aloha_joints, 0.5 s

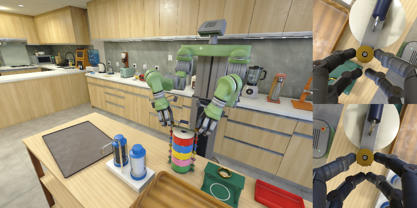R joints -3 46 49 17 144 145 120, 655 -80 261, -5 34 -94, 98 21 3, 25, tips 18 -20 147, 18 21 146, -18 8 147, -18 -6 147. L joints -3 32 47 46 134 156 146, 645 92 262, 12 -32 -94, -94 -33 -1, 26, tips 18 21 147, 18 -21 147, -18 -11 146, -18 8 147. Torso joints 703. Base. Camera 1290 181 642, -82 -43 -37, -47 88 1
[-0.047, 0.564, 0.822, 0.808, 2.333, 2.717, 2.540, 0.20, 0.018, 0.021, 0.147, 0.018, -0.021, 0.147, -0.018, -0.011, 0.146, -0.018, 0.008, 0.147, -0.054, 0.804, 0.848, 0.295, 2.508, 2.535, 2.101, 0.20, 0.018, -0.020, 0.147, 0.018, 0.021, 0.146, -0.018, 0.008, 0.147, -0.018, -0.006, 0.147, 0.703, 0.000, 0.000, 0.000]

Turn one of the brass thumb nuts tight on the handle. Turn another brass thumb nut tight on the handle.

[-0.047, 0.564, 0.821, 0.808, 2.333, 2.717, 2.540, 0.14, 0.018, 0.017, 0.146, 0.018, -0.016, 0.146, -0.018, -0.002, 0.145, -0.018, 0.001, 0.145, -0.054, 0.804, 0.847, 0.295, 2.508, 2.535, 2.101, 0.04, 0.018, 0.013, 0.130, 0.018, -0.021, 0.123, -0.018, -0.031, 0.118, -0.018, 0.034, 0.117, 0.703, 0.000, 0.000, 0.000]
